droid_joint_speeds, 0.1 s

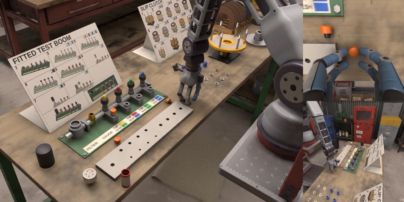R joints 21 48 120 1 12 66, 655 -164 825, -1 1 -100, 4 -100 -1, 24, tips 19 -20 146, 18 20 147, -18 19 147, -18 -20 146. Torso joints 504. Base. Camera 162 734 1576, 48 -63 -61, -78 -63 3

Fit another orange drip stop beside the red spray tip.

[0.00, 0.00, 0.00, 0.00, 0.00, 0.00, 0.87, 0.000, 0.018, 0.000, 0.000, -0.019, 0.000, 0.000, -0.009, 0.000, 0.000, 0.017, 0.000, 0.000, 0.000, 0.000, 0.00]
